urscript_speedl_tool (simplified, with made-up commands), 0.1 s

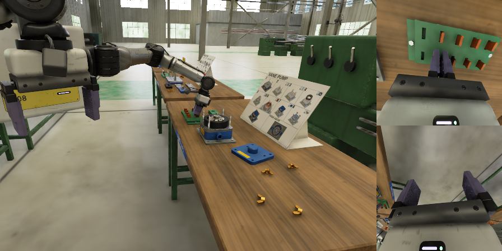R -203 125 349, 0 100 0, -72 0 -70, 94. L 55 390 1227, -33 94 -7, -19 0 98, 4. Camera 1256, 1 36 93, 100 -2 0

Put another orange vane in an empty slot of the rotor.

right: speedl(in_tool([0.000, 0.000, 0.000, 0.00, 0.00, 0.00]), a=5)
right: rq_move(0)
left: speedl(in_tool([0.007, 0.000, -0.026, 0.00, 0.00, 0.00]), a=5)
left: rq_move(255)
